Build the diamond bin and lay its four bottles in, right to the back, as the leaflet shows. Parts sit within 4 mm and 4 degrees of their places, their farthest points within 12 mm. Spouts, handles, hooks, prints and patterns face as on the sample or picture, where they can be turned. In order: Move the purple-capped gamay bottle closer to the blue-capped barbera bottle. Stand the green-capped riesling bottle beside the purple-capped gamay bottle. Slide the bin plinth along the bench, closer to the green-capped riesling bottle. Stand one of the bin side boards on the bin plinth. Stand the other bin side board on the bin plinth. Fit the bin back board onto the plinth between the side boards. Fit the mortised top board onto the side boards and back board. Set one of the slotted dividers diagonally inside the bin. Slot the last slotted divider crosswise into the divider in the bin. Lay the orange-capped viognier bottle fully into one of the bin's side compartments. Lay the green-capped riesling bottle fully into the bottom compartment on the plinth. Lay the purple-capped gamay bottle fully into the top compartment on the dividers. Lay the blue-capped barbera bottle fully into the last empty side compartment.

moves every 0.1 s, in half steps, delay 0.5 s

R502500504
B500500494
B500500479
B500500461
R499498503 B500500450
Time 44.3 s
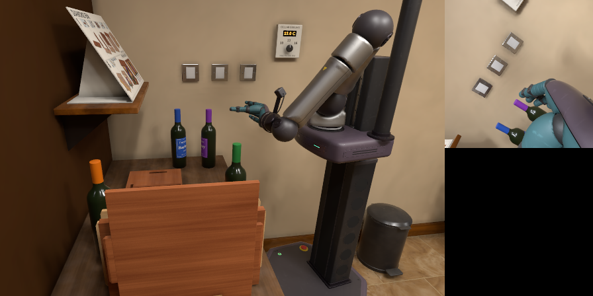C522 R519562507414496551551504586096t515488623i521606624m504606625r487607622l472604602e602497460

B500500452
B500500465
B500500484
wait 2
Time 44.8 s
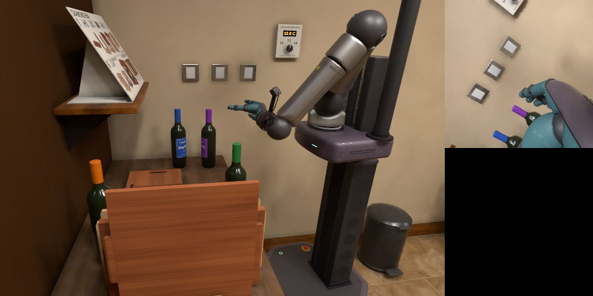C522 R518562514418496558557504582096t515488623i521606624m504606625r487607622l472604602e598497461

hold
hold
hold
R502498508497500506500
R504498516494502514500
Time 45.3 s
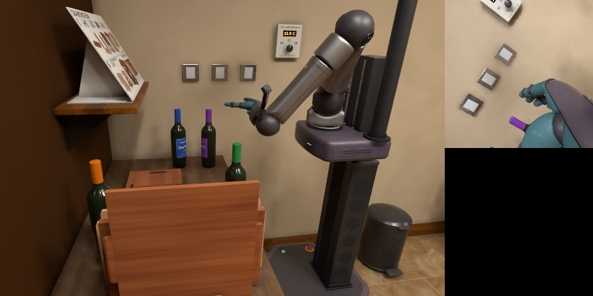C522 R517562523423496564564504577096t515488623i521606624m504606625r487607622l472604602e591497464

R503498528489502526500
R504496534486504534500m500499500
R503496541483504540500
R504496543482504543500t500501500i500499500r500499500
R502496544481504546500
R502496544481504546500t500502500m500499500l500499500
R502494544481504546500t500499500
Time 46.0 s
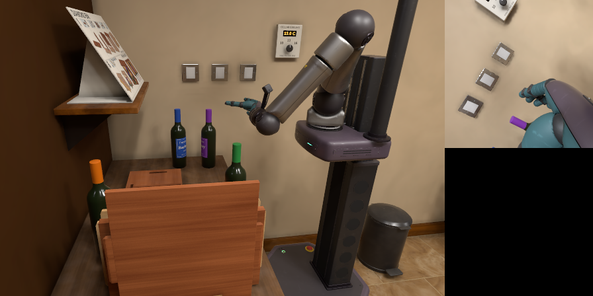C522 R517562524424493565564510576096t515488623i521606624m504606625r487607622l472604602e591497464

R504494543480504544500t500499500e503500501
R504494543480504544500
R503496541480504544500t500501500
R501496540481506546500
R501496540481506546500
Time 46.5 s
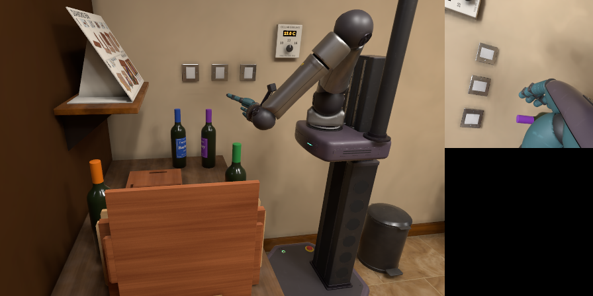C522 R518560533431478569558539571096t515489623i521604624m504605625r487606622l472604602e591497464

R500498538483508545500
R499500537482508543500r500499500l500500501
R496502536482510543500
R495502534483510545500
R494502532483510545500
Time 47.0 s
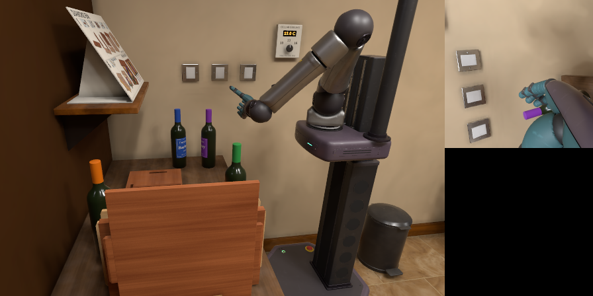C522 R519559541442467574543565562096t515489623i521605624m504605625r487606622l472603602e591496464

R494504532483512545500i500499501m500499500
R493506531482512543500
R492506529482514543500
R491508525482514543500
R491508525482516543500t500501501
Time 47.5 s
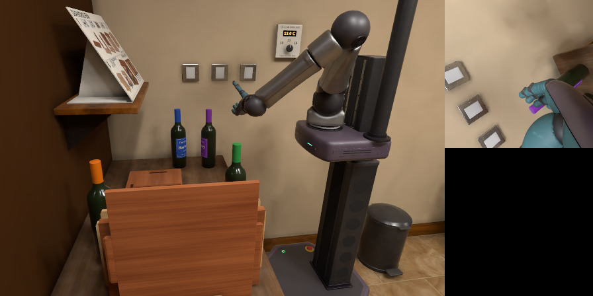C522 R518559549459461582522583551096t515489623i521605624m504605625r488605622l472603603e588497464

R491510525484516542500
R490510523484516542500e478514496
R490510523484516542500e478512498
R490508523482516543500e480508501
R489508526482518543500
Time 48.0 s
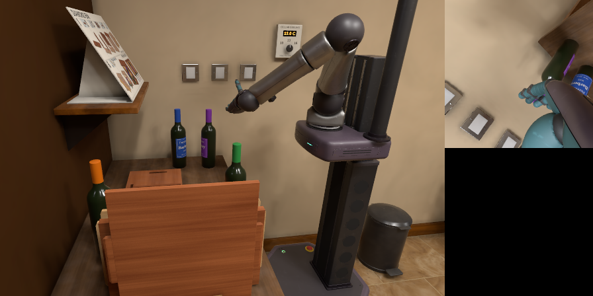C522 R517560555480462590497592538096t515489623i521604625m504604625r488605622l472603603e584499463

R489508526482518543500r500499500
R489508526482518543500
R490508523484516542500
R491508525484516542500
R491506525484516542500m500499500l500499500
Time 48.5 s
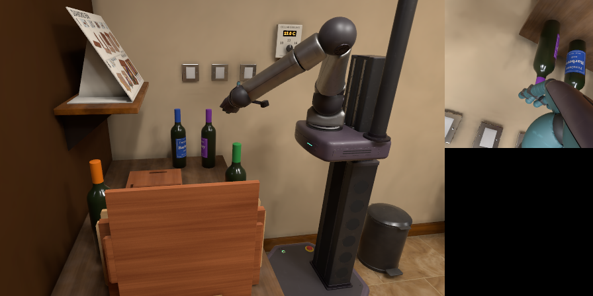C522 R516562560502470595472592529096t515490624i521604625m504604625r488605622l472603603e580501463

R491506525482516543500
R491506525482516543500
R491508527482516543500
R493506526484516540500
R496504518488512529500
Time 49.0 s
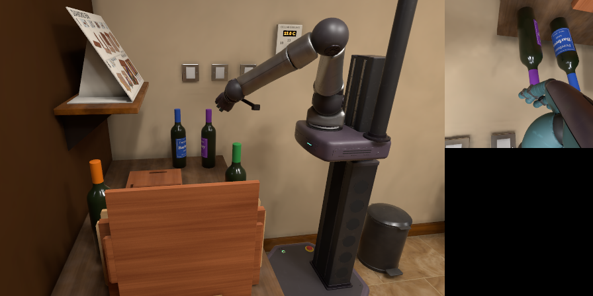C522 R514565565521486597448582523096t515490624i521604625m504604625r488604622l472603603e575502464

R498502510
hold
hold
hold
hold
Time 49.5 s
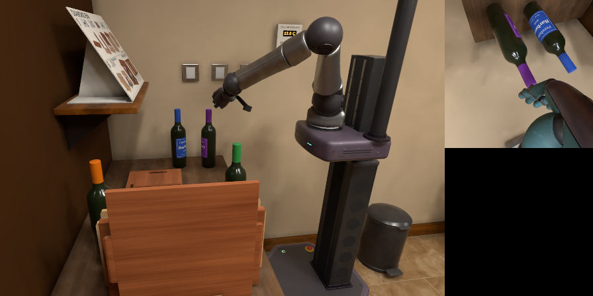C522 R512567570534507594428566521096t515490624i521604625m504603625r488604622l472602603e572501467

hold
R505498504
hold
hold
R502500504
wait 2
R498502510494506514500
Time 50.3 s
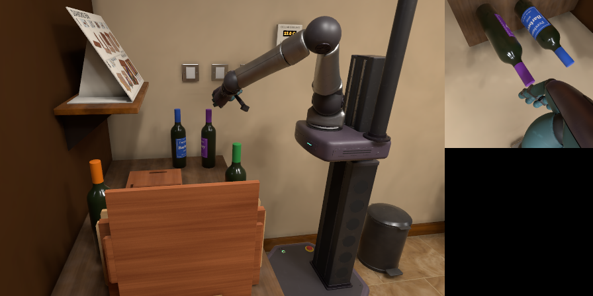C522 R512568571536512593424561522096t515490624i521604625m504603625r488604622l472602603e572501467

R496504518490510528500i500499500l500500501
R493506526484516540500
R494506528484516542500
R494506528482518543500
R494506528482516543500t500501500
R493506526482516543500
R494506528484516542500
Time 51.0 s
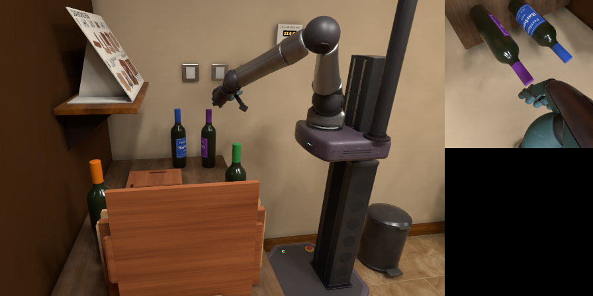C522 R511569573538520590418553523096t515490624i521602625m504603625r488604622l472602603e571501468

R496506527484518542500
R496508527484518542500
R496508527482518543500
R496508527482518543500
R495506525484520542500
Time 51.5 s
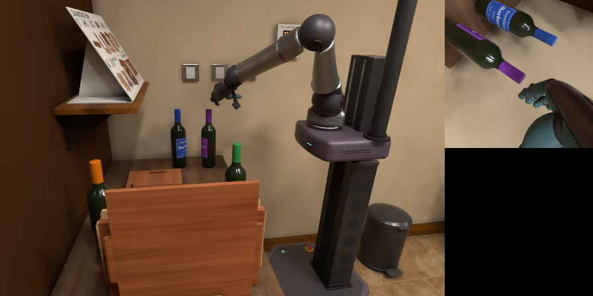C522 R510571577539542582409531528096t515491624i521602625m504603625r488604622l472602604e569499471

R496508522483522540500m500499500r500499500
R495508521482522539500
R495510521482524539500
R497510520482524539500
R496510518481526537500
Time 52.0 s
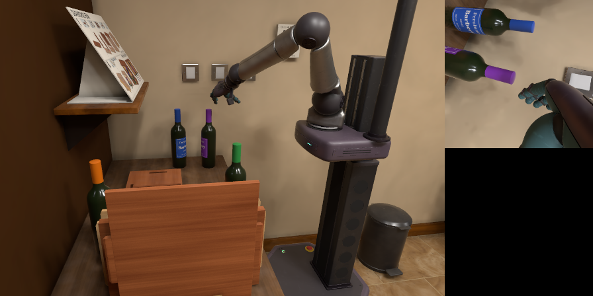C522 R508573582533563571408506538096t515491624i521602625m504603625r488604622l472602604e566498474

R497510515481528537500
R496510513480528535500
R495512512479530533500
R495512512481530532500
R497512511480530531500
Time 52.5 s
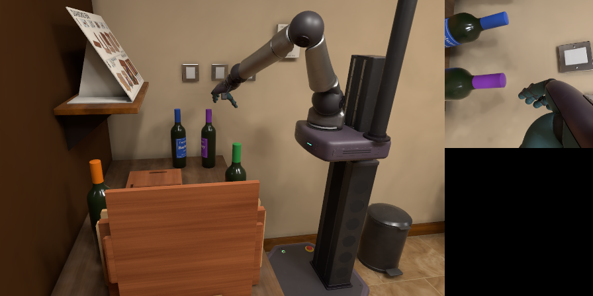C522 R507576585524579557416487553096t515491624i521602625m504602625r488603622l472602604e563497478

R497512511480530531500
R496512509478530532500
R496512509478532532500
R497512508478532532500
R498512510478532532500
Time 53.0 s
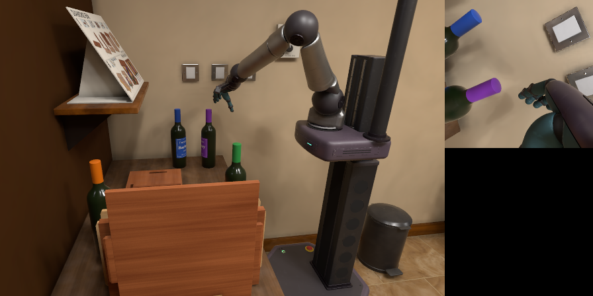C522 R505579587513591540435477572096t515491624i521602625m504602625r488603622l472602604e560496482

R498514510478532532500
R497514508480532531500
R497514508480532531500
R497514508480530531500
R497514508478530532500
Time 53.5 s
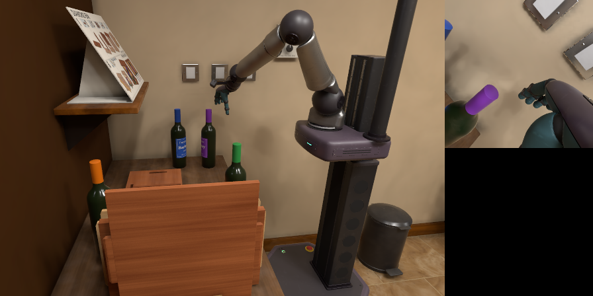C522 R503582588498597524458477588096t515491624i521602625m504602625r488603622l472602604e557496485

R497514508478530532500
R499514507480530531500
R499514507481530528500
R500512504485524523500
R500508504489518517500
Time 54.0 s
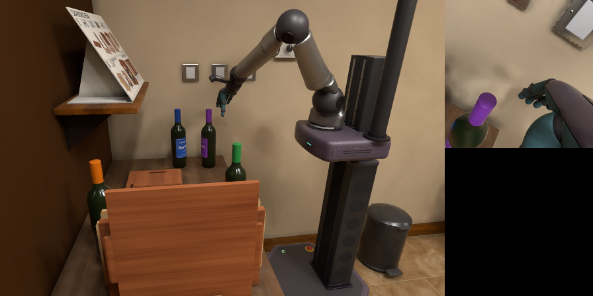C522 R501585589480597512484485598096t515491624i521602625m504602625r488603622l472602604e555495489

R502504504492510511500
hold
hold
hold
R495516498
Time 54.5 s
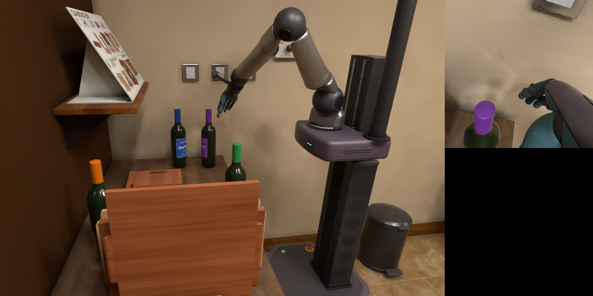C522 R500588590461592505508498600096t515491624i521602625m504602625r488603622l472602604e554493495

R486536498
R476562497502502499500
R470578498
R466586500
R467586501
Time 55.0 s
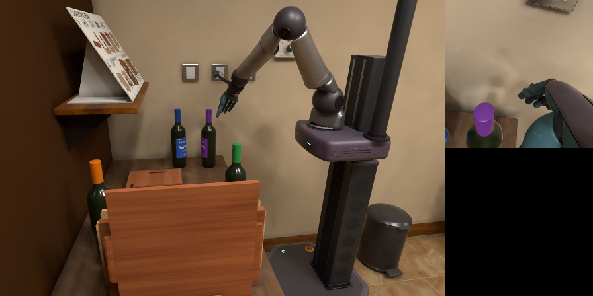C522 R500589590459591504510500600096t515491624i521602625m504602625r488603622l472602604e554493496

R468582503
R470574502
R474560502
R483544502
R492526502
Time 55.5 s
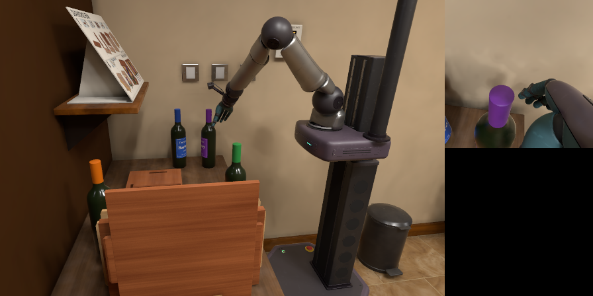C522 R494603590460591505510499599096t515491624i521602625m504602625r488603622l472602604e545500497

hold
hold
Rt500507500i500494500m500495500r500495500l500498501
Ri500493500
Rt500507500m500495500r500495500
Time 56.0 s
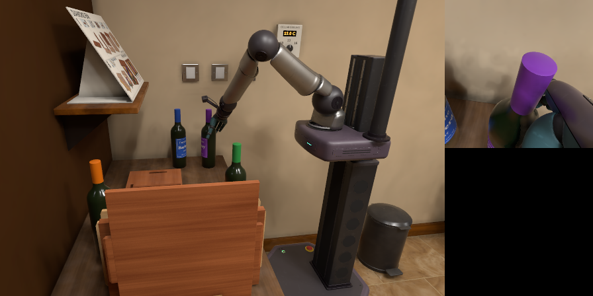C522 R488616590460591505510499599096t515491624i521602625m504602625r488603622l472602604e536510501

Rt500507500i500494500m500495500r500495500
Rt500507500i500494500m500495500r500495500
Rt500507500i500494500m500495500r500495500
Rt500502500i500494500m500495500r500495500l500503498
Ri500498500m500495500r500495500
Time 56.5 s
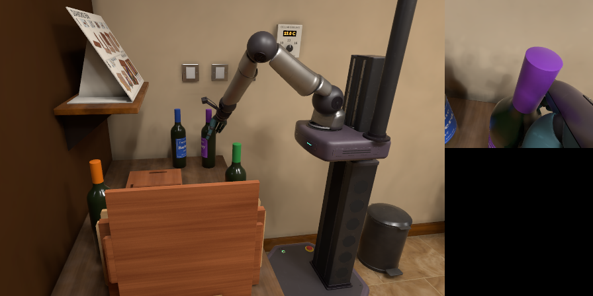C522 R488617590460591505510500599084t515498624i521596625m504598625r488598622l472600604e535511502

Rm500495500r500495500l500504498
Rm500495500r500495500
Rt500503500i500498500m499500500r500495500
Rt500522500i500489501m500496500r500496500l500499501
Rt502540495i500479499m500491499
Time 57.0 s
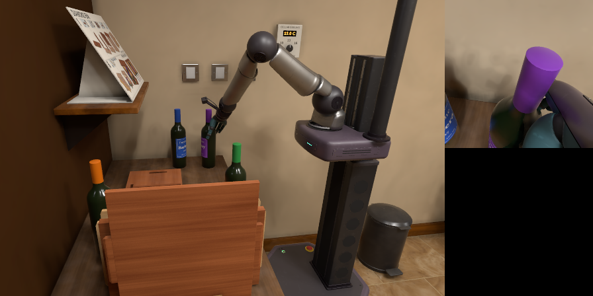C522 R488617590460591505510500599072t515503624i521589625m504590625r488591622l472601604e535511502

Rt504552488i499472497m501486498l500498501
R501496502
R502484504i499471496m501485498
R502470504
R502458504
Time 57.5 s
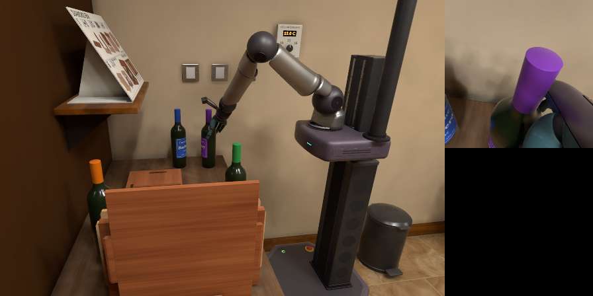C522 R488617590460591505510500599069t515504624i521588625m504588625r488584622l472604603e535511502

R501452502
R504454500
hold
hold
hold
hold
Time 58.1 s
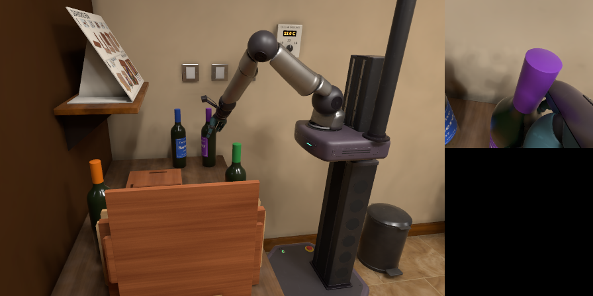C522 R488615590460592504510500599067t513507625i521589625m504589626r488583622l472602603e536509501

Rt507549487m500483497r500499500
hold
R502492499
hold
hold
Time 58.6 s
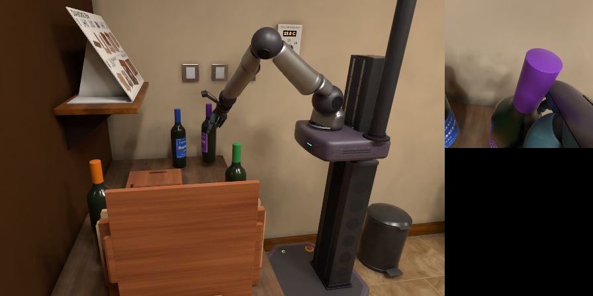C522 R488610590460591505510500599067t513507625i521589625m504589626r488583622l472602603e538507499

hold
hold
R497492515
R485494532
R472496559498500501500
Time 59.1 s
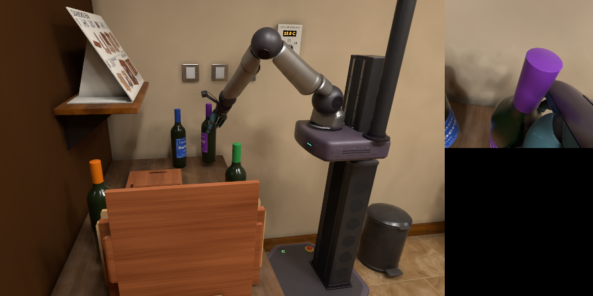C522 R488610590460591505510500599067t514507625i521589625m503589626r488583622l472602603e538508499

R464502575497500499500t507549487i499470496r500493499
R467508571
R476518553
R490522528m502484497r500501500
R497520511r500503501
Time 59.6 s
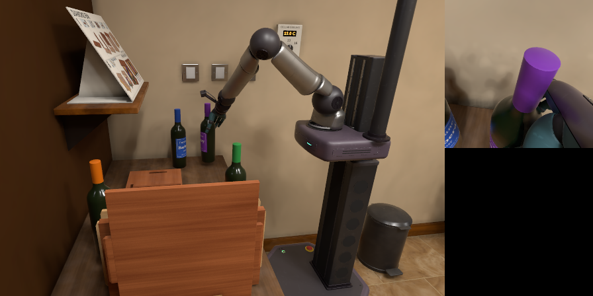C522 R486610593460592505510500599067t514507625i521589625m503589626r488583622l472602603e537508500

R503516501
R502512499r501496500
Rr501494499
R504502500
Rt504549487r500501500
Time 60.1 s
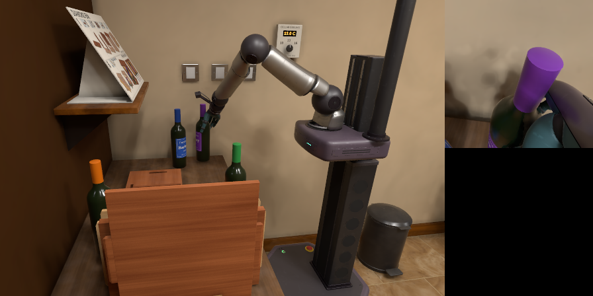C522 R480615605461592503510501599067t516507625i521589625m503588625r487581621l472602603e531513512

hold
hold
R503492501500500500500t502549487r500497500
hold
hold
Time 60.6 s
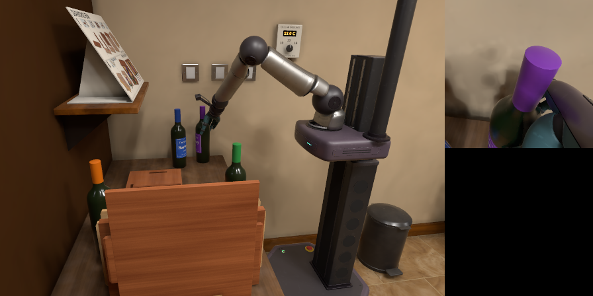C522 R480617605460592504510501599067t517506625i521589625m504588625r488582622l472602603e529514514

Rr500501500
R504492500
hold
Rt503549487r500496499
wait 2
Rr501500500
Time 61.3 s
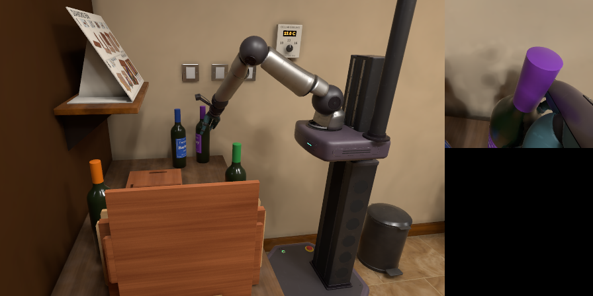C522 R480617605460592503510501599067t516507625i521589625m504588625r487582622l472602603e530514513

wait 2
Rr500497500
R502498499t502531496i499482499m501490499r500498500
Rt500505500i500497500m500498500r500499500
Rt500498500i500502500m500502500r500502500
Rt500497500i500504500m500504500r500505500
Rt501492499i500508500m500508500r500511500
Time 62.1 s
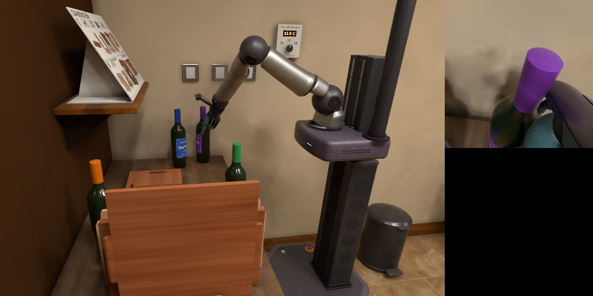C522 R480617605460592504510501599067t515507625i521589625m504588625r488581621l472602603e530514514

Rt501482498i500515499m500516500r500517500l500501499
Rt501486498i500511499m500511499l500502499
Rt500495500i500503500m500504500r500510500
R506496499m500499500
R513482500t500503501
R522460500
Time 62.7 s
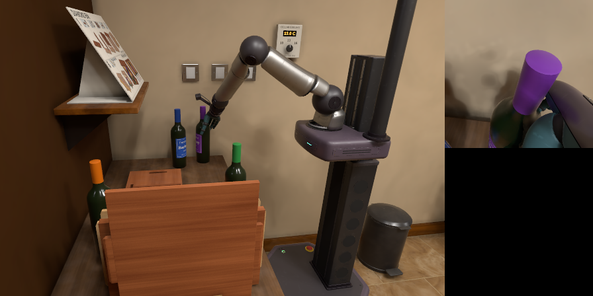C522 R480616605460592504510500599081t515499624i521596626m504595626r487589622l472602603e530514513

R533430499
R543408496l500499501
R549388490498498501500l500497501
R550398474496494505500
R539434440492486511500
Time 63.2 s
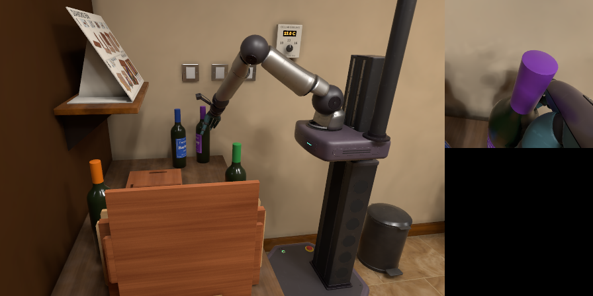C522 R481615605460592504510500599096t515491624i521602625m504603625r487602622l472604602e530513513

R526482406489478517500
R512520384486474521500
R507532375487474523500
R512528370489476522500
R521516367491480518500
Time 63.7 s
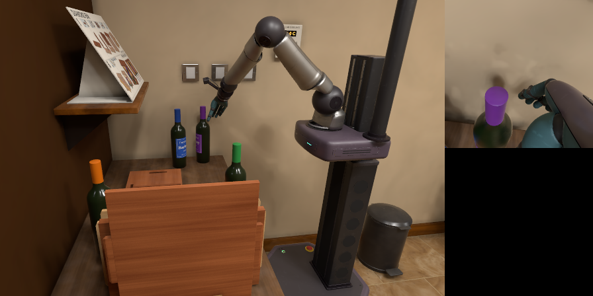C522 R489596602459591502509502600096t515491624i521602625m504603625r487602622l473599605e542499510

R535500367492484515500
R546490368493490513500
R555482370494494510500
R557478371496496509500
R556476374497496508500
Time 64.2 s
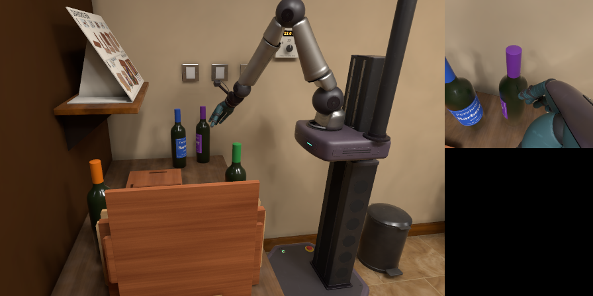C522 R492599577447584487491510599096t515491624i521602625m504603625r487602622l473598605e560483522

R556476374497496506500
R557476376498496505500
R557478376499494503500
R555478375502492499500
R552480374504490495500
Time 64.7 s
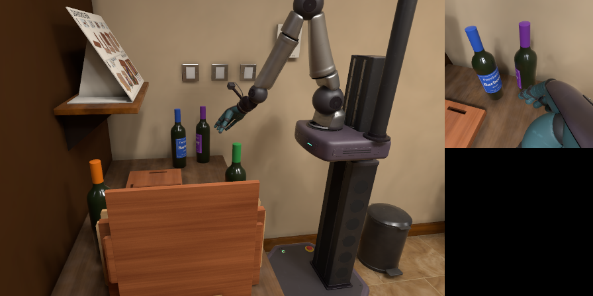C522 R501596549441578480483512598096t515491624i521602625m504603625r487602622l473598606e573476518

R548482371507488492500
R546486371510484488500
R542488368512482485500
R540490369517480480500
R538492372519478476500
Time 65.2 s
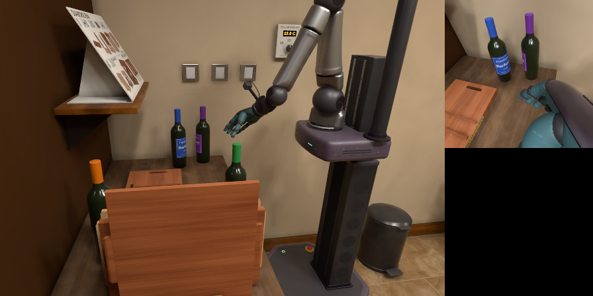C522 R512592522440577478479512597096t515491624i521602625m504603625r487602622l473598606e589472514

R532494384519478476500
R525496408516482478500
R517498437511486486500
R510498468506492490500
hold
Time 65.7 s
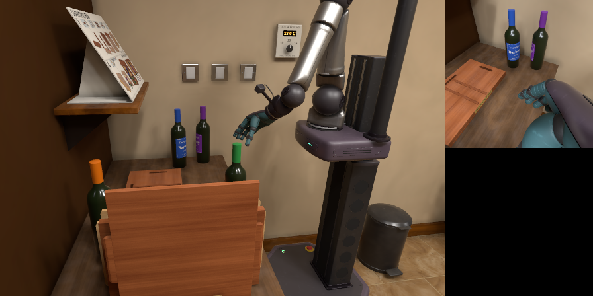C522 R522589494450584479469505595096t515491624i521602625m504603625r487602622l473598606e593472513

hold
hold
hold
hold
hold
